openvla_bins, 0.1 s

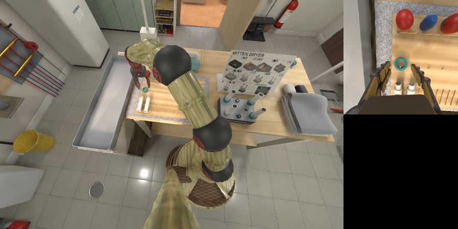R -215 -223 882, -1 38 92, 100 1 0, 63. Base. Camera 796, 0 -38 -92

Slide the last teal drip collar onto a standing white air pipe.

128 131 134 128 128 128 123 128 128 128
